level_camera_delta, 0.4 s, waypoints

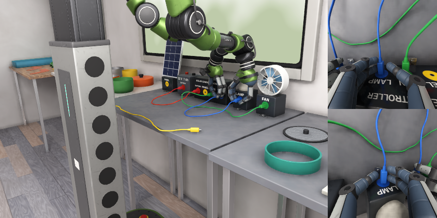R 308 320 1180, -24 93 29, -67 -37 64, 18, tips 0 -18 145, 12 18 146, -12 17 146. L 236 319 1278, 8 99 -13, -44 15 89, 18, tips 0 18 145, 12 -17 146, -12 -17 146. Base. Camera 371, -1 28 96, 100 5 0

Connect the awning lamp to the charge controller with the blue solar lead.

R484474486500500499511t500494500i500506500m500505500 L455469494499500501514t500508501i500492500m500493500 B500500500
